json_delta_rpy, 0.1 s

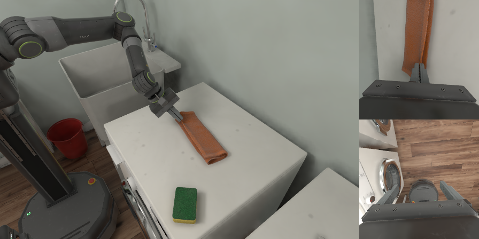R 599 27 99, 0 0 -100, 0 -100 0, 110. L 352 623 40, 32 46 -83, -12 -85 -52, 2. Camera 917 279 627, -63 39 -67, 56 83 -5

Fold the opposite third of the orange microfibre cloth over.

{"left": {"position": {"x": 0.1, "y": 0.0, "z": 0.0}, "grip": 0.00}}
